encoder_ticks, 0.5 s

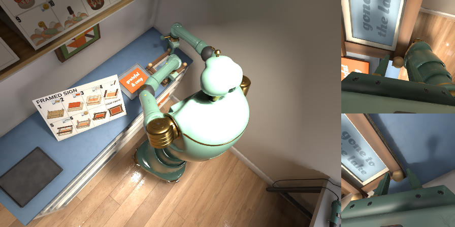R joints 71 20 -63 34 91 -96 -45, 620 -299 836, -1 0 -100, 99 -10 -1, 46. L joints 61 -15 -78 61 86 -110 32, 413 -134 836, 0 -1 -100, -97 -25 0, 46. Torso joints 347. Base. Camera -36 485 1986, 18 -39 -90, -54 -80 24
2858,2275,1332,2430,3087,956,1539,46,2742,1880,1162,2747,3022,798,2413,46,347,0,0,2048

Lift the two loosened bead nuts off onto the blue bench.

2856,2273,1342,2429,3080,951,2259,46,2751,1880,1150,2743,3031,807,1694,46,347,0,0,2048
